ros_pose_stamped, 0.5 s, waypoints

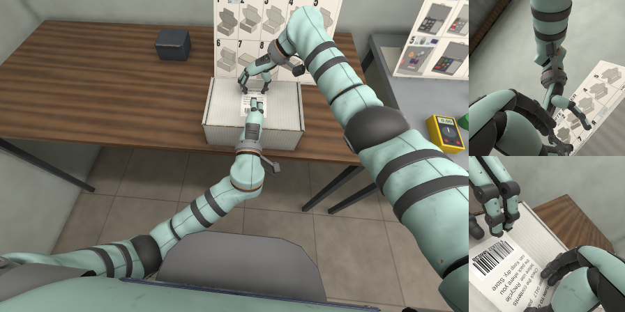R 599 -3 123, -2 1 -100, -2 100 1, 40, tips 13 13 104, 18 66 105, 3 66 105. L 503 -8 139, 88 5 -47, -47 5 -88, 25, tips 13 -18 105, 18 -56 105, 4 -56 105. Base. Head 6 54. Camera 129 7 568, 47 6 -88, 10 -100 -1
right_pose: {position: {x: 0.5988, y: -0.0030, z: 0.1231}, orientation: {x: 0.008, y: -1.000, z: -0.003, w: 0.010}}
right_gripper: {position: 0.0403}
right_thumb: {thumb_x: 0.0127, thumb_y: 0.0129, thumb_z: 0.1040}
right_index: {index_x: 0.0180, index_y: 0.0657, index_z: 0.1049}
right_middle: {middle_x: 0.0029, middle_y: 0.0659, middle_z: 0.1051}
left_pose: {position: {x: 0.5030, y: -0.0076, z: 0.1391}, orientation: {x: -0.600, y: 0.611, z: -0.341, w: 0.387}}
left_gripper: {position: 0.0246}
left_thumb: {thumb_x: 0.0132, thumb_y: -0.0183, thumb_z: 0.1047}
left_index: {index_x: 0.0181, index_y: -0.0555, index_z: 0.1049}
left_middle: {middle_x: 0.0036, middle_y: -0.0555, middle_z: 0.1052}
base: {forward: 0.0000, left: 0.0000, turn_left: 0.000}
head: {pan: 0.098, tilt: 0.949}

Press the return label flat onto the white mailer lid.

right_pose: {position: {x: 0.5991, y: -0.0028, z: 0.1226}, orientation: {x: 0.008, y: -1.000, z: -0.002, w: 0.011}}
right_gripper: {position: 0.0406}
right_thumb: {thumb_x: 0.0127, thumb_y: 0.0124, thumb_z: 0.1042}
right_index: {index_x: 0.0179, index_y: 0.0659, index_z: 0.1050}
right_middle: {middle_x: 0.0039, middle_y: 0.0666, middle_z: 0.1059}
left_pose: {position: {x: 0.4835, y: 0.0017, z: 0.1482}, orientation: {x: -0.600, y: 0.612, z: -0.341, w: 0.387}}
left_gripper: {position: 0.0197}
left_thumb: {thumb_x: 0.0132, thumb_y: -0.0233, thumb_z: 0.1047}
left_index: {index_x: 0.0181, index_y: -0.0556, index_z: 0.1049}
left_middle: {middle_x: 0.0036, middle_y: -0.0556, middle_z: 0.1052}
base: {forward: 0.0001, left: 0.0000, turn_left: 0.000}
